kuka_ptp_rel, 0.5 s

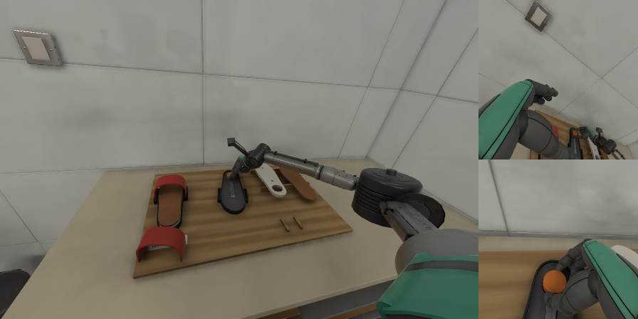R joints 82 58 -82 74 56 -42 79, 697 -381 839, 29 35 -89, 76 -64 0, 23, tips 15 20 125, 15 72 126, 6 45 63, -10 42 56, -22 42 51. L joints 58 35 -4 101 86 -73 61, 566 156 1194, -3 -97 -23, -100 2 3, 96, tips 15 12 123, 21 -106 124, 4 -106 125, -13 -107 122, -28 -104 102. Torso joints 202. Head -31 21. Camera 160 -48 1275, 72 -49 -49, -51 -85 9

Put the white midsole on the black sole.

R: PTP_REL {A1 2.93, A2 0.47, A3 0.80, A4 4.20, A5 -7.36, A6 -13.99, A7 12.60}
R: GRIP(28.2)
R: SET_thumb({thumb_x -0.3, thumb_y -3.4, thumb_z 0.1})
R: SET_index({index_x -0.1, index_y 3.7, index_z 0.0})
R: SET_middle({middle_x 0.0, middle_y -2.2, middle_z 6.7})
R: SET_ring({ring_x 0.2, ring_y -1.2, ring_z 4.1})
R: SET_little({little_x -0.6, little_y -0.6, little_z 2.8})
